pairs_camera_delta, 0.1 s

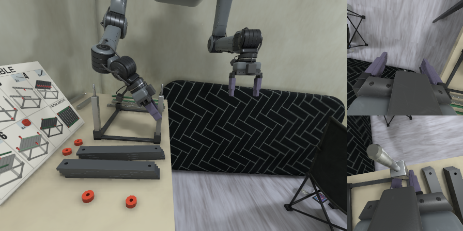R -64 -3 614, 52 77 38, 5 41 -91, 23. L 293 -93 650, -1 98 22, -100 1 -5, 94. Base. Camera 381, 12 -91 -40

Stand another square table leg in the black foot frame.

R: position x=-1 y=+5 z=+1 grip=-23 | L: position x=+0 y=+0 z=+0 | base forward=+0 left=+0 turn_left=+0.0
